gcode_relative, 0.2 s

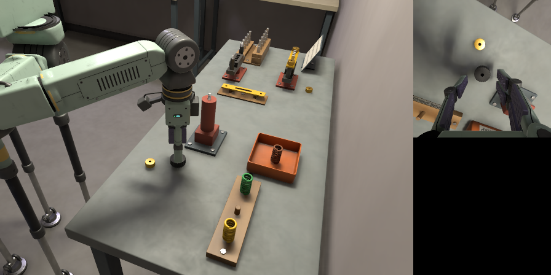R 634 -115 908, 0 0 -100, -31 95 0, 59. Base. Camera 799 -657 1394, -13 77 -63, 98 21 5

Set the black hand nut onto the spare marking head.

G91 G1 X0.0 Y-0.1 Z-9.9
